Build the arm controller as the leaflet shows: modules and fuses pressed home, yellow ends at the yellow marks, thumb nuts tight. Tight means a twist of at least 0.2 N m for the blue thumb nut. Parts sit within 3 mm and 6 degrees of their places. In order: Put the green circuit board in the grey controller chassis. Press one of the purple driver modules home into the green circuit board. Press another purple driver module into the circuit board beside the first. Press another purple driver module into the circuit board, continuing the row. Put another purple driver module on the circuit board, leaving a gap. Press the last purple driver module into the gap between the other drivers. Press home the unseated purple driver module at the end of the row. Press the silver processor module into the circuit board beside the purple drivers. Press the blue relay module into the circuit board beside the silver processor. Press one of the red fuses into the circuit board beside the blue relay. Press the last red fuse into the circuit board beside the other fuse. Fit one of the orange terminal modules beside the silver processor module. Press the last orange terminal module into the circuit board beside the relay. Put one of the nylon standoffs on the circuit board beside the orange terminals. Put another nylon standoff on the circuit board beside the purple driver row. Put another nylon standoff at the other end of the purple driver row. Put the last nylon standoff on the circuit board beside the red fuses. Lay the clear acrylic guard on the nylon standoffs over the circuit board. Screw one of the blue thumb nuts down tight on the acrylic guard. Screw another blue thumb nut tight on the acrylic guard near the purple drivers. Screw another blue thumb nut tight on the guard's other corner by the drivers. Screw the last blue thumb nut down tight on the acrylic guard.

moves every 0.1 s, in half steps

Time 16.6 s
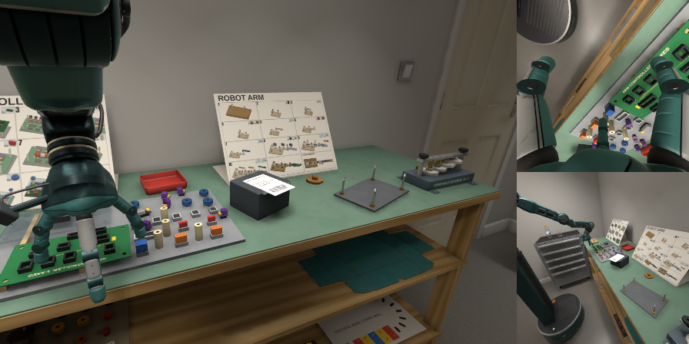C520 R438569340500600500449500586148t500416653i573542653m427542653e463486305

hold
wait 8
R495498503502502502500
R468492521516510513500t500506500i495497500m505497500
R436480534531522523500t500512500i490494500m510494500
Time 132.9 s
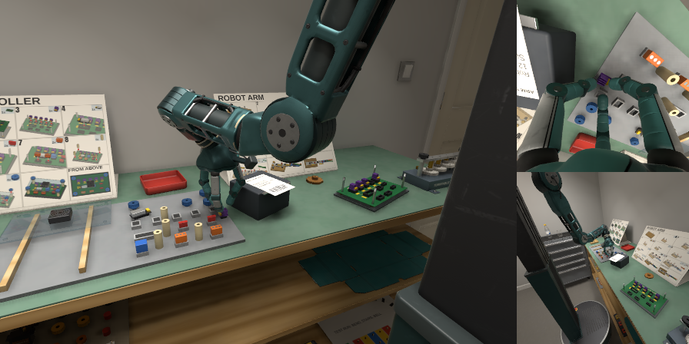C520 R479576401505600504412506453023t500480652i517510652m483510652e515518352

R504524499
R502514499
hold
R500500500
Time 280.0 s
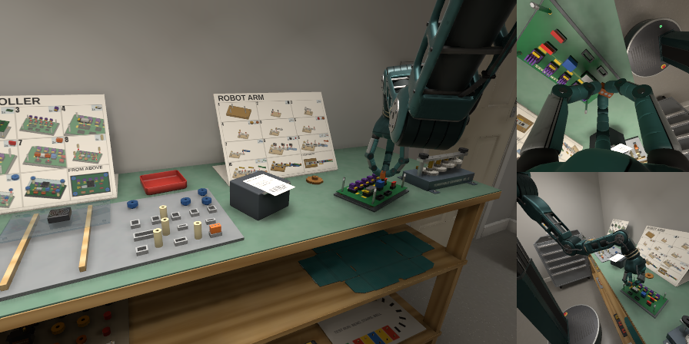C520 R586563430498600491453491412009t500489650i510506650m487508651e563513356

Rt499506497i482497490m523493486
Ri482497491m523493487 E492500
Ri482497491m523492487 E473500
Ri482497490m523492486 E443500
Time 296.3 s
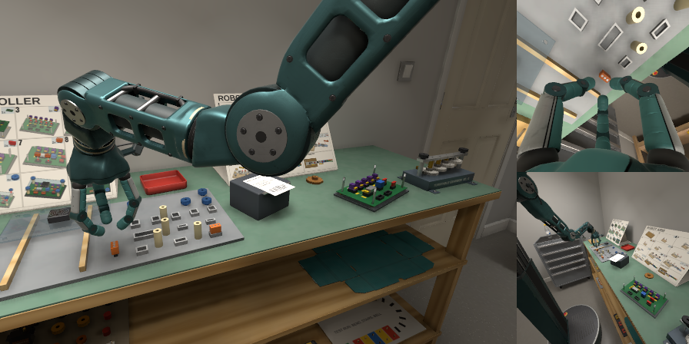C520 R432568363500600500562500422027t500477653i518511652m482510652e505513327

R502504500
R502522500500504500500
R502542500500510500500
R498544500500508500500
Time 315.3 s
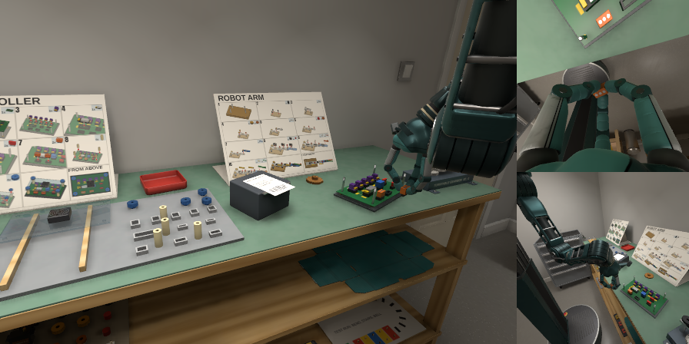C520 R592563405500600500594501465010t500487651i511506651m488507651e572518343

R606500521500494498500m516488489
R586498517500496498500m516487489
R559498513500496498500m516487489
R530498507m516487489
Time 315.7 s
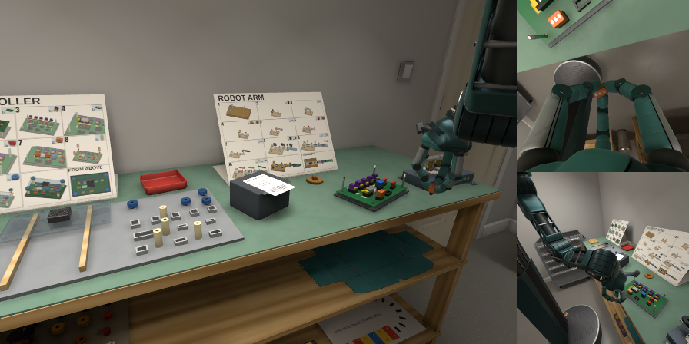C520 R609563409500600500595500468010t500487651i511506651m488507651e584510351

Rm516487489
Rt499514492m516487489
Rm516487489
Rm516487489 B501500500
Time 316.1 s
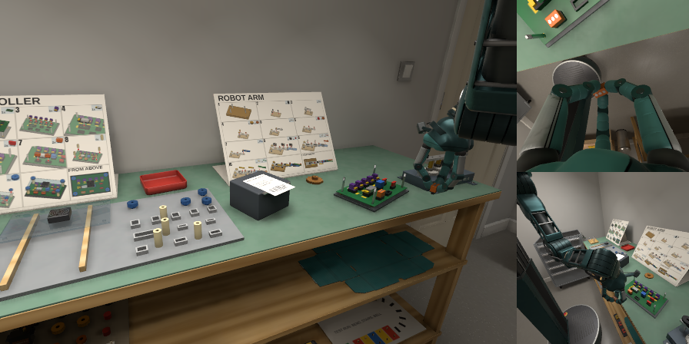C520 R609562409500600500595500468010t500487651i511506651m488507651e584509352

Rm516487489 B509500500
Rm516487489 B524500500
Rm516486489 B539500500
Rm516486489 B548500500
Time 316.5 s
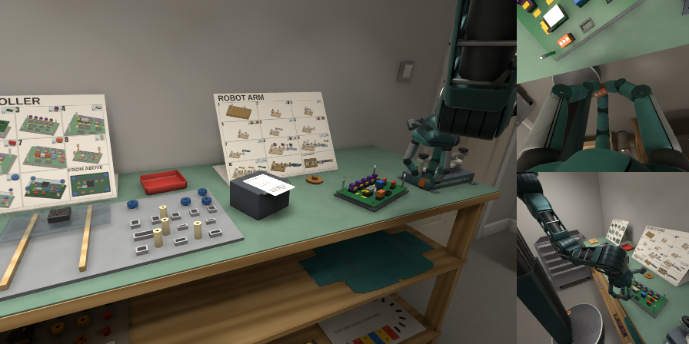C520 R604562418500600501595500468010t500487651i511506651m488507651e580509360

Ri485491491m516486489 B552500500
Rm516486489 B548500500
Rm516486489 B537500500
Rm516486489 B522500500
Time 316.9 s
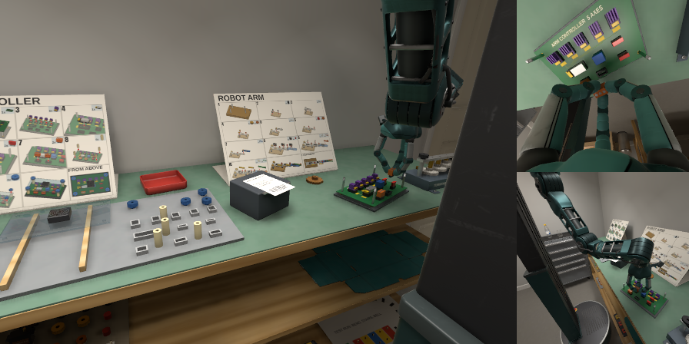C520 R594563437501600499595499468010t500487651i511506651m488507651e570509378

Rm516486489
Rt499515492m516486488
R503498495t499515492m516486488
Rt499515492i486491491m516486489
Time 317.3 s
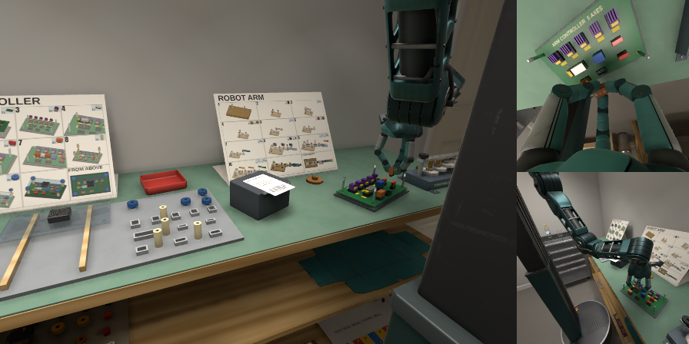C520 R595562436500600500595500468010t500487651i511506651m488507651e570509379

Rt499515492i486491491m516486489
Rt499515492i486491491m516485488
Rt499515492i486491491m516485488
Rt499515492i486491491m516485488
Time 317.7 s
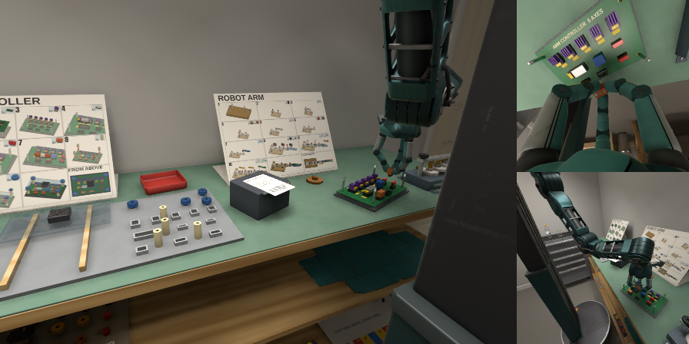C520 R594563437500600500595500468010t500487651i511506651m488507651e570509380

Rt499515492i486491491m516485488
Rt499515492i486491491m516485488
R500514502496500499500t499515492i486491491m516485488
R501540504489498494500t499515492i486491491m516485488
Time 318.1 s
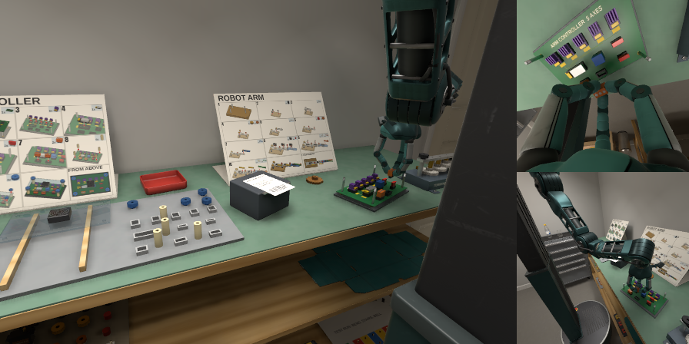C520 R595565437501600497595498468010t500487651i511506651m488507651e570509380

R502552502486498492500t499515492i486491491m516485488
R502544502491498496500t499515492i486491491m516485488
R500528500t499515492i486491491m516485488
R500510500500500500500t499515492i486491492m516485488
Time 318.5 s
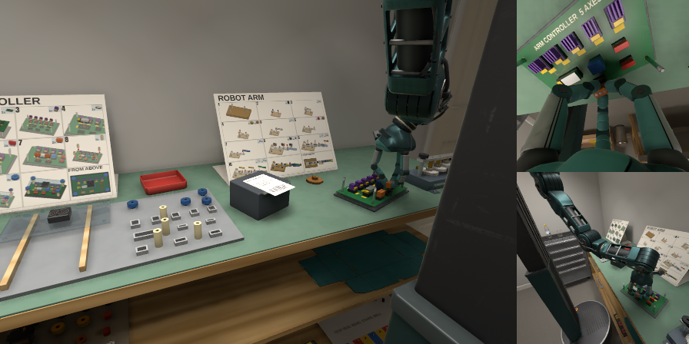C520 R595573437504600492595494470010t500487651i511506651m488507651e570506383

Rt499515492i487491492m516485488
Rt499515492i487491492m516485488
Rt499515492m516485488
R500502500t499515492m516485488
R498506500500500498500t499515492m516485488
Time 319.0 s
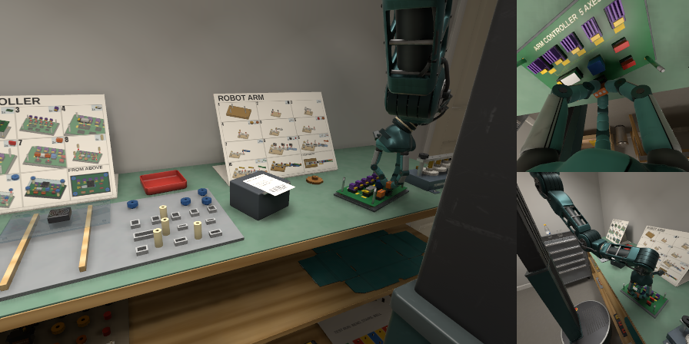C520 R595573437504600492595494469010t500487651i511506651m488507651e570506383

R498508500t499515492m516485488
R498508500t499515492m516484488
R500508502t499515492m516484488
R500508502t499515492m516484488
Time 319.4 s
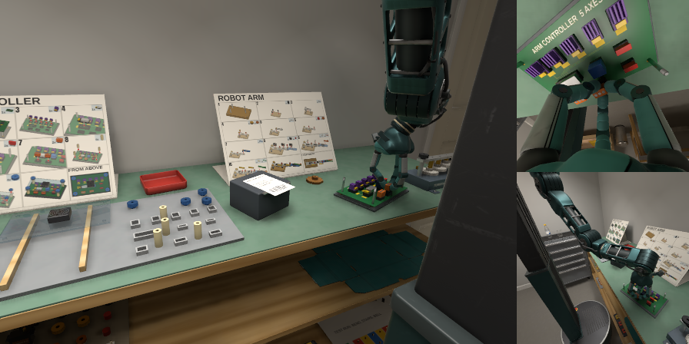C520 R595575437505600492595493469009t500487651i510506651m488507651e570506384

R500508500t499512494i494496497m511487492
R500506498t499513494i493495496m512486491
R500506498t499514492i490494494m514485489
Rt499516491i488492492m516484488
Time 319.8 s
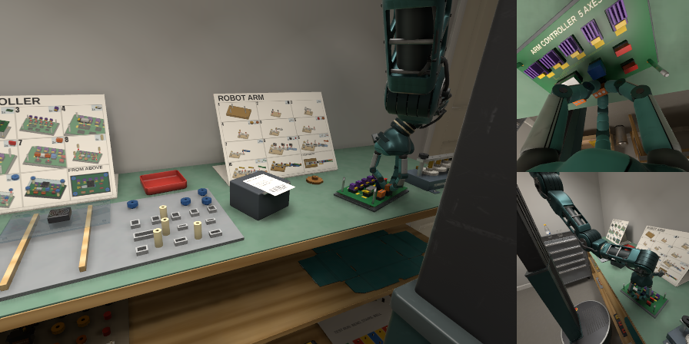C520 R595575437505600492595493469010t500487651i510506651m488507651e570506384

Rt499516491i488492492m516484488
R500506498t499515492i488492493m515484488
R502510498t499514492i489493493m515484488
R502514498t499514492i489493493m515484488
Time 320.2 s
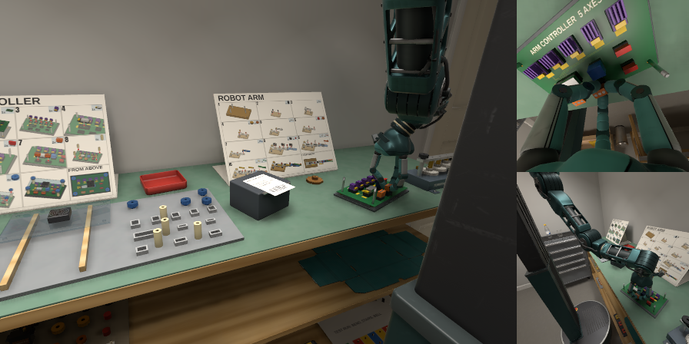C520 R595576437505600492595493469009t500487651i510506651m488507651e570506384

R502516498t499515492i489493493m514484489
R502518498t499515492i489493493m514484489
R502520498t499515492m514484489
R500522498t499514492i490493494m514484489
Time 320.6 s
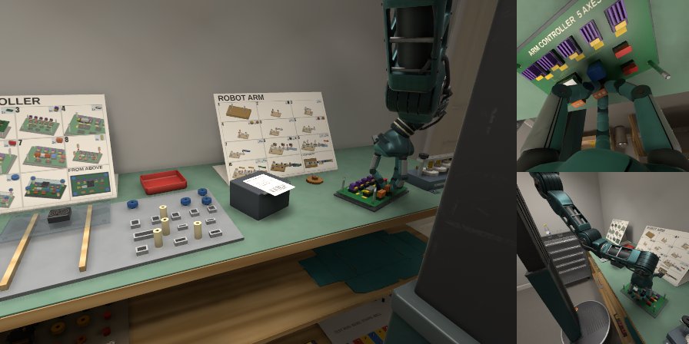C520 R595576437505600492595493469009t500487651i510506650m488507650e571505385

R502524498t500514493i484491489m517490490
R499526496
hold
hold
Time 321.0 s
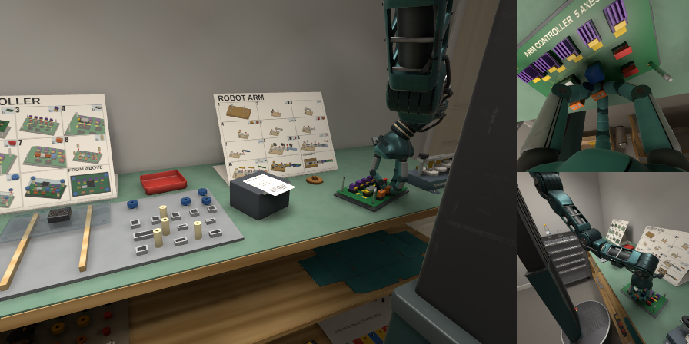C520 R595578437505600492595493469008t500487651i508505649m487507650e571505385

R497518494
Ri486492492
hold
hold
R497510496
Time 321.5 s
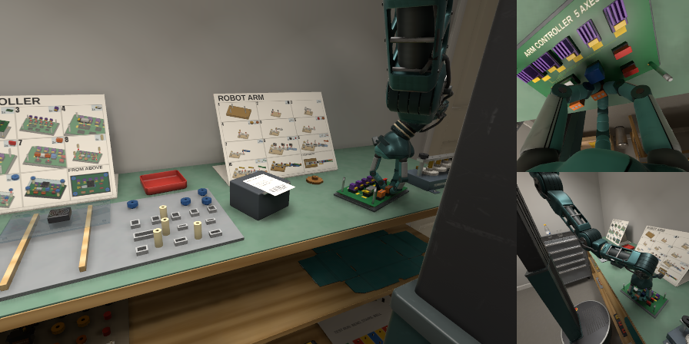C520 R595578437505600493595493469008t500487651i508505649m487507650e571505385

R497506496
R495504497
R495502497
R495500497
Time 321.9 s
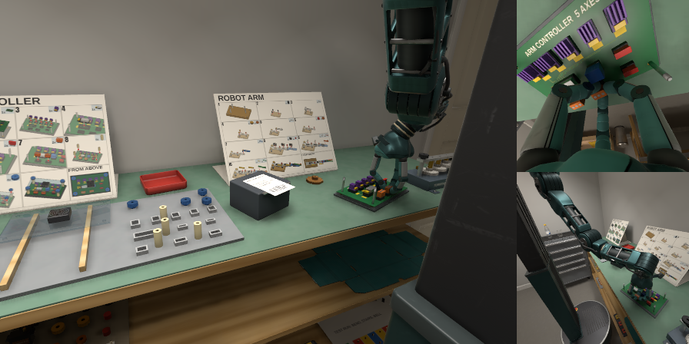C520 R595577437505600492595493469008t500487651i508505649m487507651e571506384

R495496497
hold
hold
hold
Rt500507497i492496496m509495496
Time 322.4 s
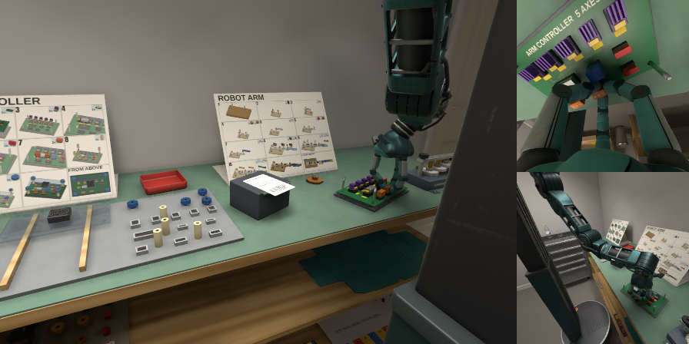C520 R595577437505600492595493469008t500487651i508505650m487507651e570506384

R498502498t500501500i499500500m501500500
Rt500499500i501500500m499500500
R497500496t500499500i501501500m499501500
R497498496t500498499i502501499m499501499
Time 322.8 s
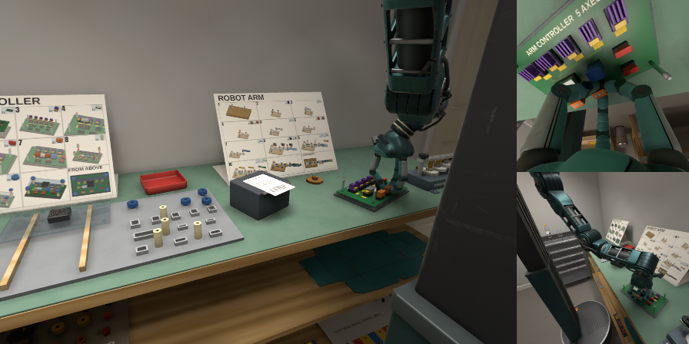C520 R595577437505600492595493469013t500485652i511506650m485508652e571506384

R498494498m499501499
R498478498t500498499
R494460499t500499500
R473444495504496497500
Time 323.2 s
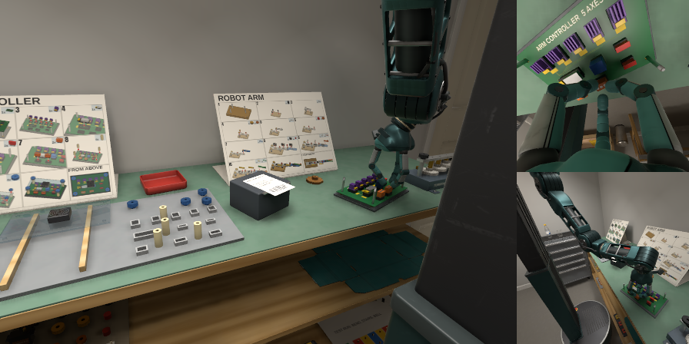C520 R594571437505600492595493470016t500483651i512507649m484509651e569507383

R449434489509492494500t500498501i503502502m500500501
R428450487515488491500i504503502m499501501
R415472489521486490500t500498501i505503502m499501501
R401488484519484492500m499501501
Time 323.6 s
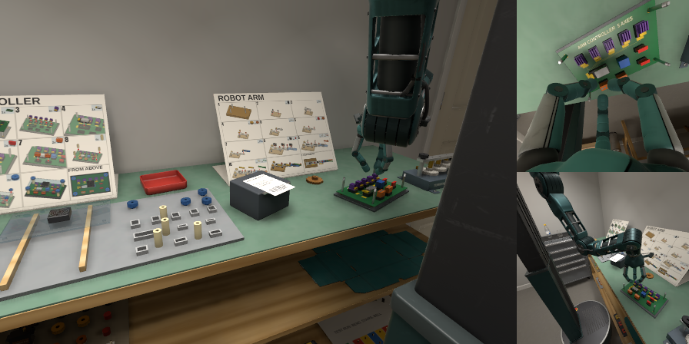C520 R578561435512599506597490477021t500481652i516509651m484509652e558517373

R394496475513484495500i502501501
R386500464508484501500t500499500
R380500457505484503500
R374500446499482506500
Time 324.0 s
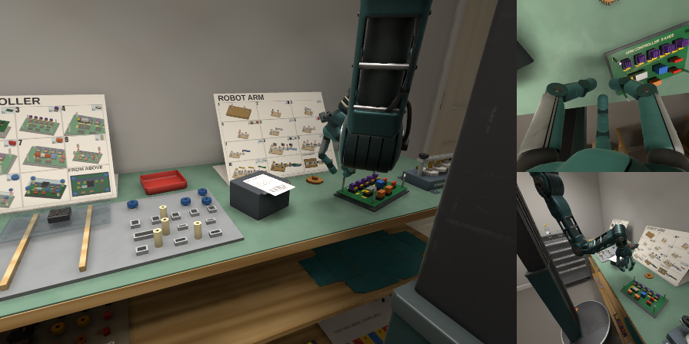C520 R553561426511599513599490489023t500480652i517510652m483510652e545524360

R372500436496482509500
R372500424490484510500
R373502416483484509500
R378502411481484508500
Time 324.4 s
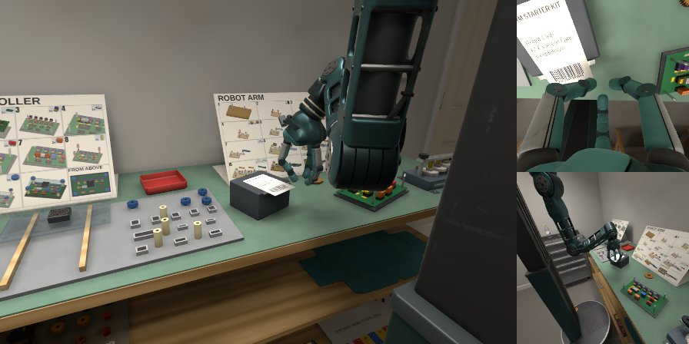C520 R525561409505600505600495502023t500480652i517510652m483510652e537527347

R382500410481484506500
R386500423487484505500
R385500438495484505500
R386500446499486504500
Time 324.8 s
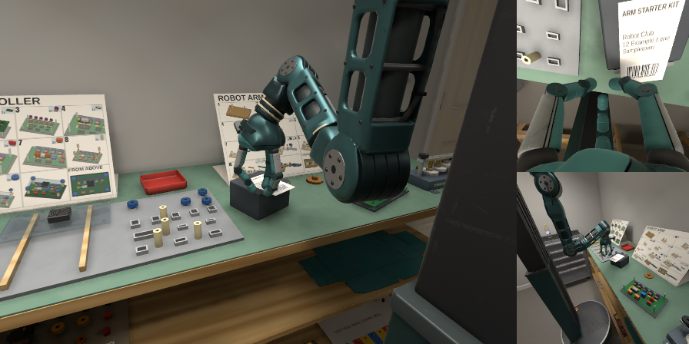C520 R500561393503600499599497514023t500480652i517510652m483510652e536528339

R387500448501486504500
R387502448501484504500
R389502447501484504500
R406500456501488506500
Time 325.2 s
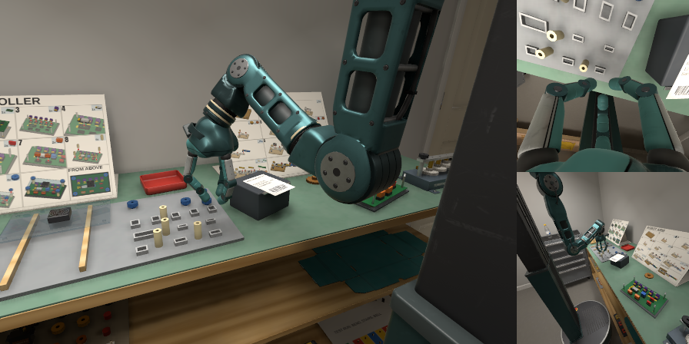C520 R476561382502600500597498525023t500480652i517510652m483510652e534528341

R431500468499492504500
R461500485499494504500
R485500497
R498500500500500502500
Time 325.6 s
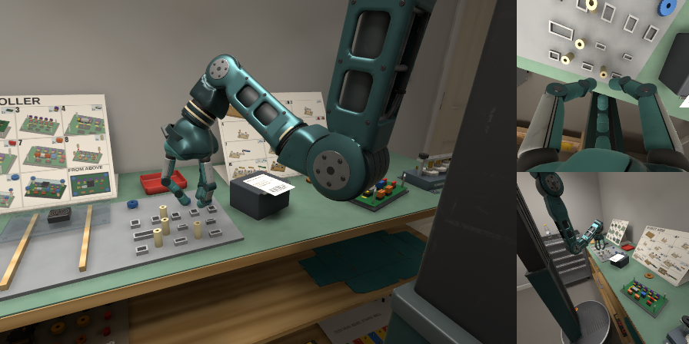C520 R469561378500600500596500529023t500480652i517510652m483510652e532528342

hold
R500502502
R500522502
R500544500
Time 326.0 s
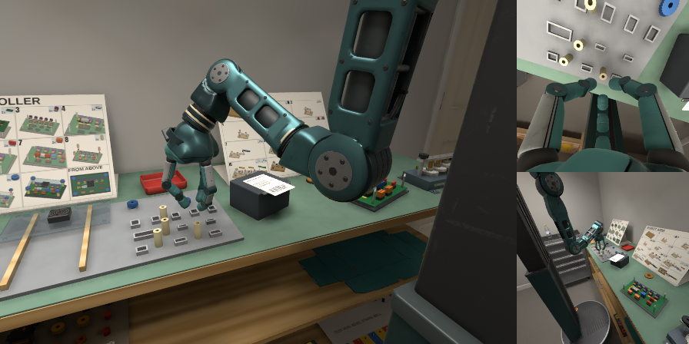C520 R469564379500600500596500528023t500480652i517510652m483510652e532528342

R500556500
R500556500
R502546500
R502532500
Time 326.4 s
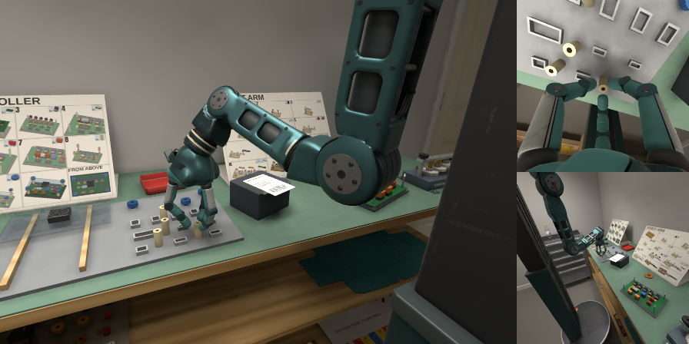C520 R469575378500600500596500528023t500480652i517510652m483510652e534528340

R500518500
hold
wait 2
R500498500t500504500i496498500m504498500
R500496500
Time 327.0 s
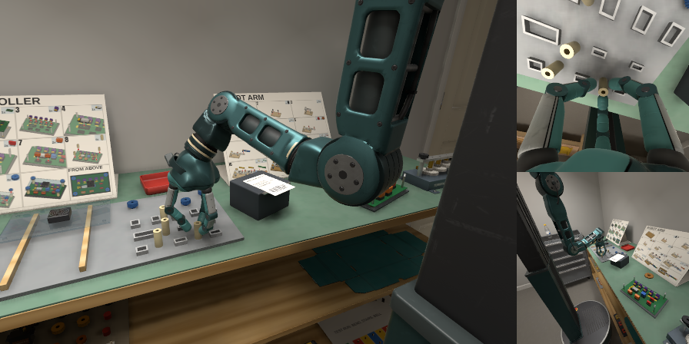C520 R469576378500600500596500528022t500481652i516510652m483510652e535528339

Rt500504500m504498500
Rt500504500i496498500m504498500
Rt500504500i496498500m504498500
Rt500505500i498499500m505497500
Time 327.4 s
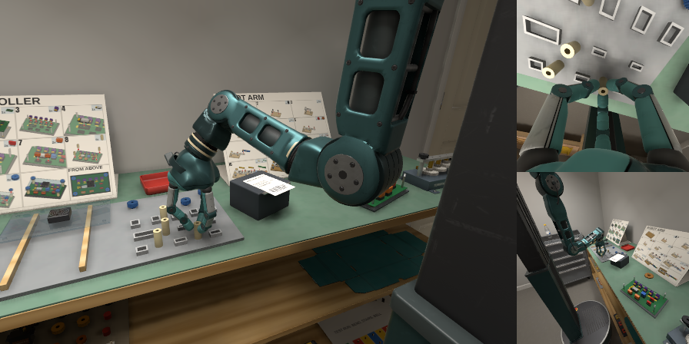C520 R469576378500600500596500528013t500485653i513507653m487507653e535528340

R500494500t500502499i497498498m504498498
R500486500t500505497i492496495m508496495
R500472500t500506496i490494494m510494493
R505460503500504500500t500505497i492496496m507496496
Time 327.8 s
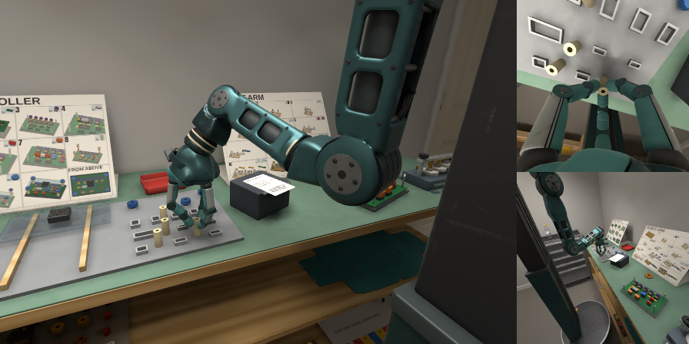C520 R469573378500600500596500528011t500486652i512507652m488507652e534528340

R523438516500518500500
R549424534500534500500
R583430552498554498500m507496496
R608446566498570498500t500506497i491495495m509495495
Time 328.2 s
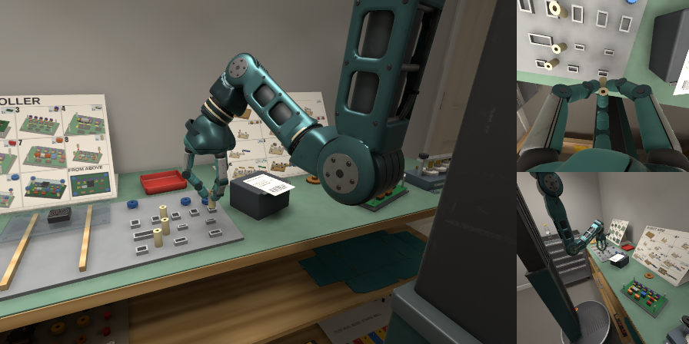C520 R477560384499600500599501511011t500486652i512507652m488507652e535528339

R623470571500576498500t500507497i490494495m510495495
R629492570500576498500i490494494m510494494
R637500568502576498500
R640502566502576498500
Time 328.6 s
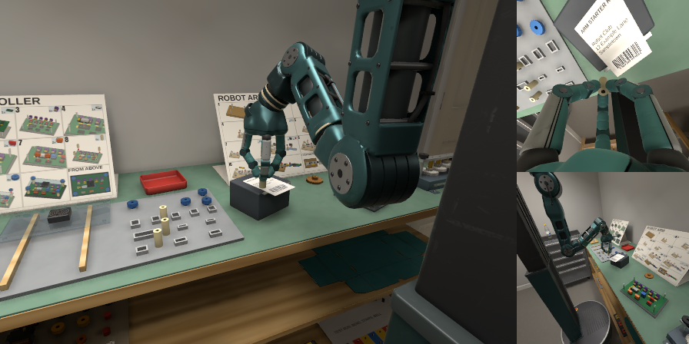C520 R507554400499600500586501450011t500486652i512507652m489507652e537528335

R647502560501576496500
R653500557499576496500
R658502552500578498500
R659502548502578498500
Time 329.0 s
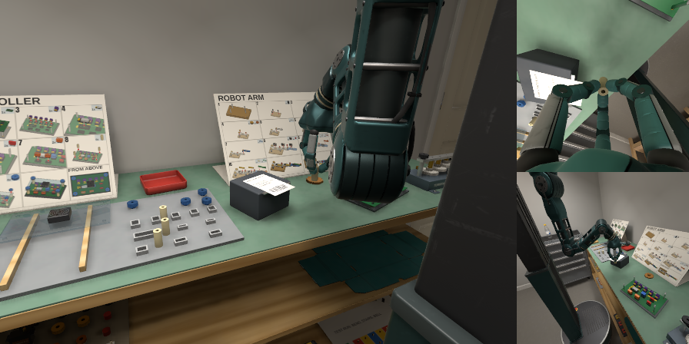C520 R535554411499600499552500415011t500486652i512507652m489507652e537528340

R664502541501576496500
R659500534499574496500
R632500522499562496500
R596500513499544496500
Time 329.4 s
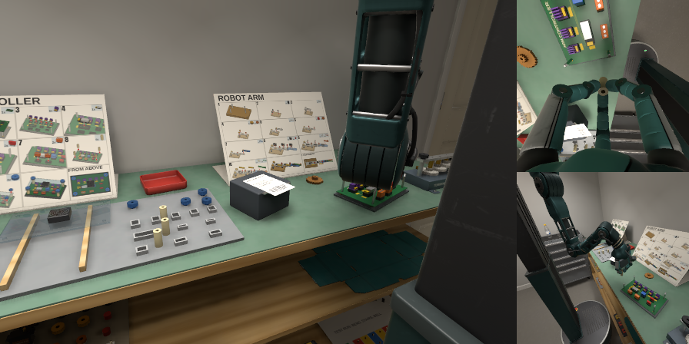C520 R572554420499600500495500400011t500486652i512507652m489507652e543527351

R550500507501524496500
R515500503
R500500500500500498500
hold
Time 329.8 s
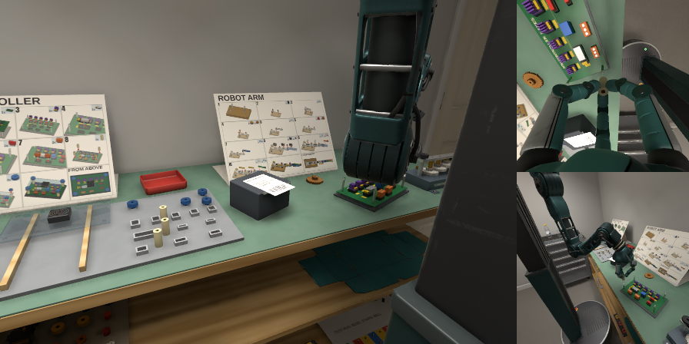C520 R578554421500600500484500401011t500486652i512507652m489507652e545526352

hold
R500510500
R498518500
R496522501
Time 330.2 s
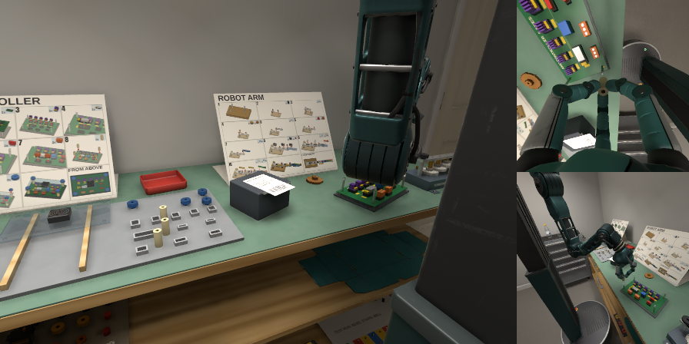C520 R578556421500600500484500401011t500486652i512507652m489507652e545526352

R498520500
hold
hold
R500500500
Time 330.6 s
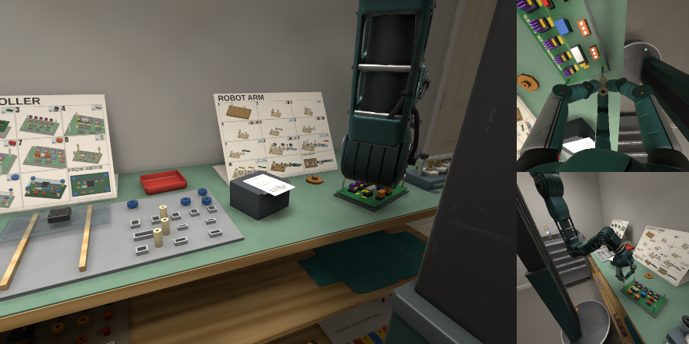C520 R578559421500600500484500401011t500486652i512507652m489507652e544526351

hold
R500502500
R500510500
R500518502
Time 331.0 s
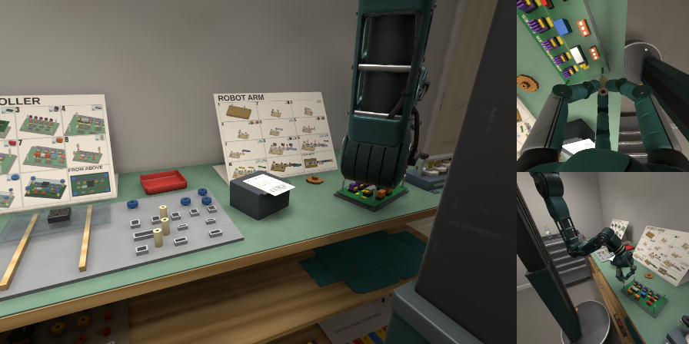C520 R578561421500600500484500401011t500486652i512507652m489507652e544527350

R502518502
R502516500
R500514500
R500512500502500500500
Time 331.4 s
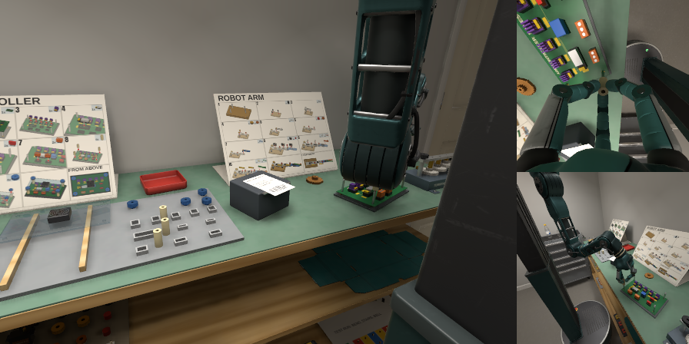C520 R578564421500600500484500401011t500486652i512507652m489507652e543527350

hold
hold
hold
R500506500
R500512500
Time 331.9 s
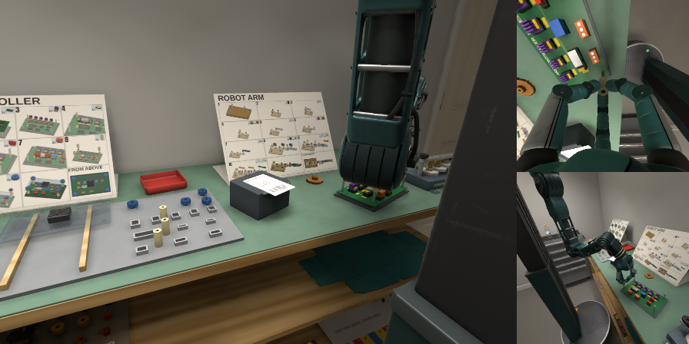C520 R578565421500600500484500401011t500486652i512507652m489507652e543527349

R498522500
R498530500
R500534500t500508496i490493495m509495495
R500532500i490493495
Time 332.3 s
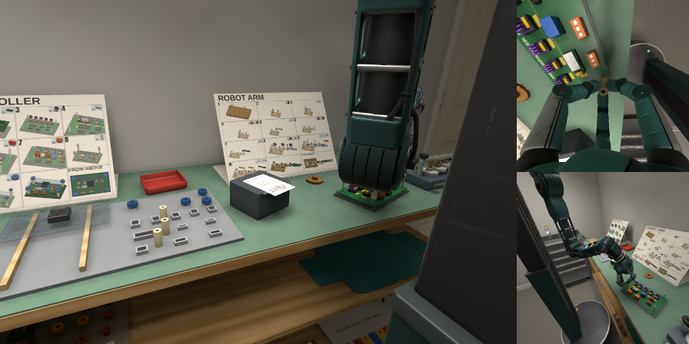C520 R578571421500600500484500401011t500487652i512507652m489507652e542527348

R500524500i490493494
R500516500i490493494m510495495
R500508500
Ri491493495m510495495
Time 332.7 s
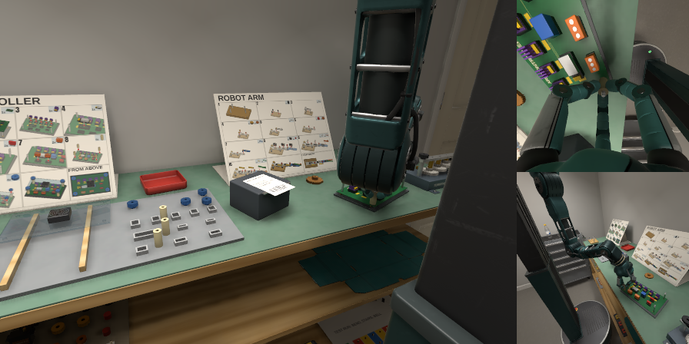C520 R578574421500600501484501401010t500487652i512507652m489507652e542527347

Ri491493495m510495495
Ri491493495m510495495
Rt500505497i493495496m507496496
Rt500502499i498498499m503499499
R500502500t500499500i501500500m499500500
Rt500499500
R500498500t500498500i501501500m498501500
R500482500t500498500i502501500m498501500
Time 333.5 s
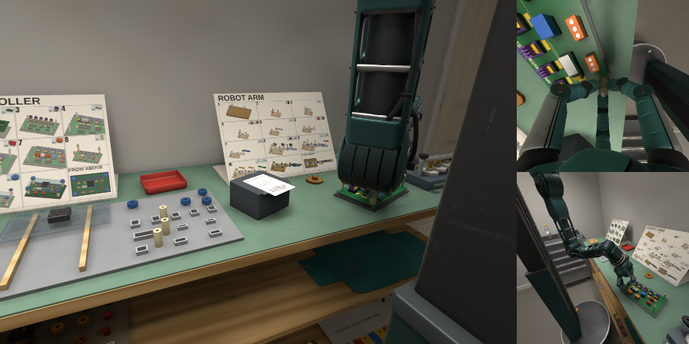C520 R578574421500600500484500401015t500485652i514508652m487508652e542527347

R492460499500498500500t500497500i503502500m497502500
R458442495500484500500
R415436491500466500500t500498500m498501500
R375456484498450500500t500498500m498501500
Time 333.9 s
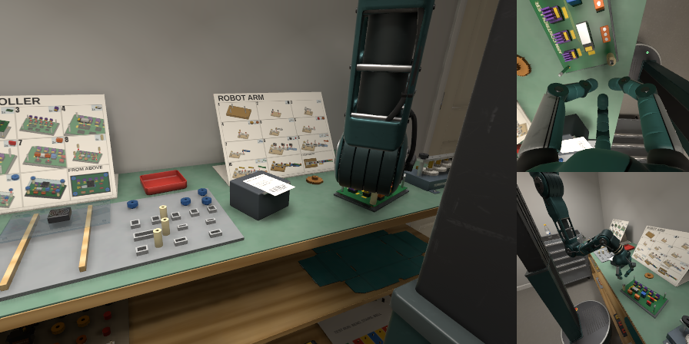C520 R566562420501600501501501400021t500482652i517510652m484509652e540527346

R349482477498438500500
R340496471498434502500
R339500467500434502500t500499501i501500500
R341502462500434502500
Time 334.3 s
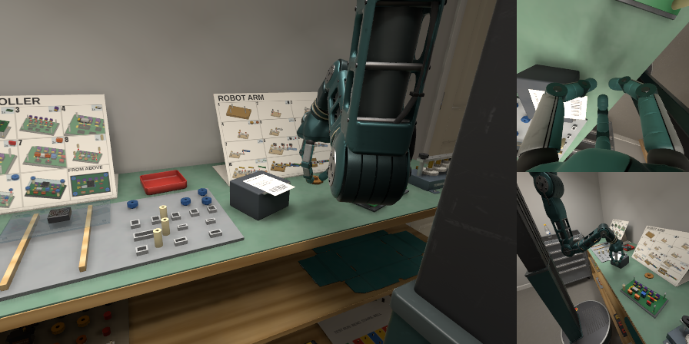C520 R531561413501600501548500412023t500480652i517510652m483510652e536528337

R346502457498434502500
R347500453498432502500
R349500451499432504500
R354502448499434504500
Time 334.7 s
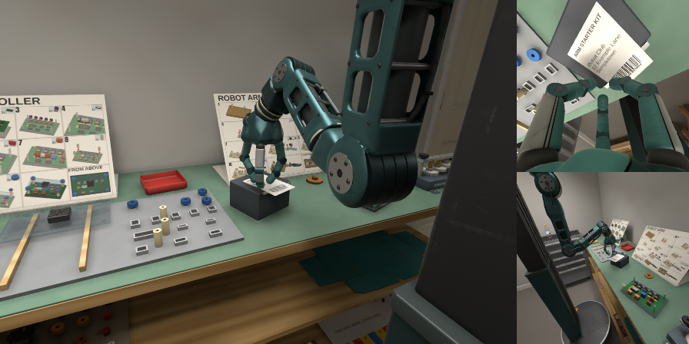C520 R499561403501600500584499446024t500480653i517510652m483510652e537528336

R360502445498434502500
R363500442498434502500
R367500441498434502500
R371500440498434502500
